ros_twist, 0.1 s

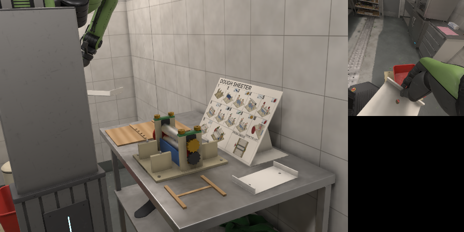R 348 -218 284, -34 6 -94, 62 76 -18, 0, tips 15 38 124, 20 52 125, 5 50 125, -12 47 122. Base. Camera -1056 136 533, 82 -49 -28, -53 -85 -6

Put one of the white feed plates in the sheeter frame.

twist: {linear: {x: 0.009, y: 0.010, z: -0.002}, angular: {x: -0.02, y: 0.02, z: 0.00}}
gripper: {position: 0.000}
thumb: {thumb_x: 0.000, thumb_y: 0.000, thumb_z: 0.000}
index: {index_x: 0.000, index_y: 0.000, index_z: 0.000}
middle: {middle_x: 0.000, middle_y: 0.000, middle_z: 0.000}
ring: {ring_x: 0.000, ring_y: 0.000, ring_z: 0.000}
cmd_vel: {linear: {x: 0.001, y: 0.000}, angular: {z: -0.38}}
